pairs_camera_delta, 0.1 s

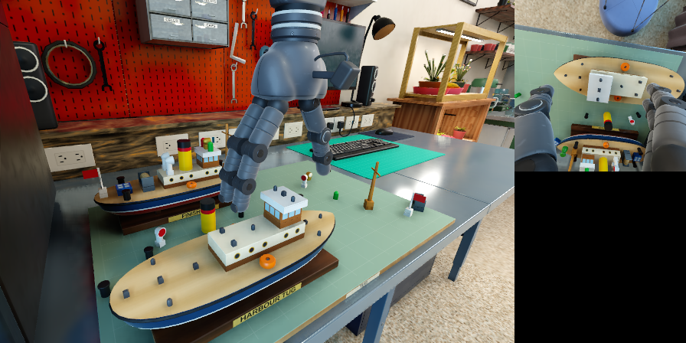R 41 7 370, -3 93 37, -78 21 -59, 152, tips 0 -93 177, 15 90 178, -15 90 178. Camera 1174, 3 -93 -36

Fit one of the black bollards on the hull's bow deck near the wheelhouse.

position x=+0 y=-3 z=+0 grip=-11 thumb thumb_x=+0 thumb_y=+13 thumb_z=+0 index index_x=+0 index_y=-12 index_z=+0 middle middle_x=+0 middle_y=-12 middle_z=+0
